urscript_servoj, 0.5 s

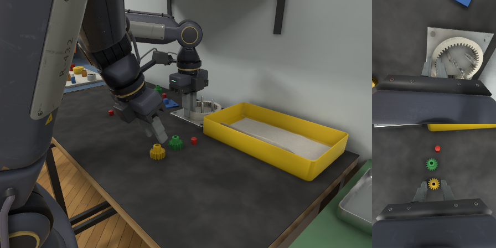R joints 1 15 39 126 -58 49 -105, 387 -89 880, 42 0 -91, -1 -100 0, 34. L joints -10 61 33 55 -47 83 -52, 590 3 848, 1 0 -100, 100 -5 1, 10. Torso joints 387. Base. Camera 60 -515 1144, 64 65 -41, 71 -71 -1
servoj([0.0088, 0.2652, 0.6795, 2.2020, -1.0165, 0.8525, -1.8261]) # right
rq_move(176) # right
servoj([-0.1732, 1.0730, 0.5703, 0.9586, -0.8119, 1.4462, -0.9008]) # left
rq_move(232) # left
set_torso([0.387])
set_base([0.000, 0.000, 0.0000])

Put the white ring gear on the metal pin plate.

servoj([-0.1732, 1.0739, 0.5703, 0.9559, -0.8114, 1.4485, -0.9025]) # left
rq_move(204) # left
